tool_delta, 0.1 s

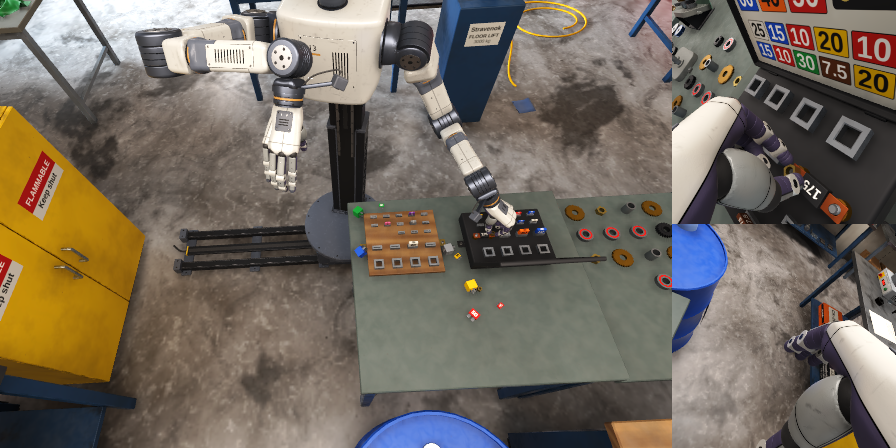R -113 640 524, 0 100 0, -22 0 -98, 96, tips 15 -12 123, 21 106 124, 4 106 125, -13 107 122, -28 104 102. L 469 1060 576, 0 100 0, -91 0 41, 1, tips 17 -36 125, 15 -61 126, 6 -44 74, -10 -40 66, -21 -39 60. Base. Camera 2019, -3 86 50, 100 4 0

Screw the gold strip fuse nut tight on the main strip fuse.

R502500500500500500500 L498499505500500546499t499486495i503518494m500500497r500500497l500500497 B500500500
